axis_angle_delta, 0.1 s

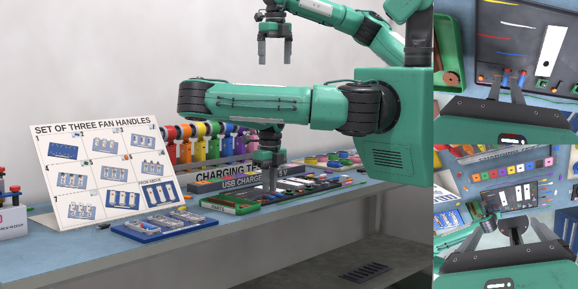R 536 35 1235, 0 0 -100, 0 -100 0, 110. L 463 134 843, -1 1 -100, 0 -100 -1, 22. Base. Camera -766 1496 1255, 73 -67 -15, -68 -73 0

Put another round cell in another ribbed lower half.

right position: 0.0 0.0 0.1; rotation: 0.02 -0.99 0.14 0.1
left position: 0.1 -0.1 -0.2; rotation: -0.89 -0.46 -0.02 0.2
base: 0.0 0.0 0.0
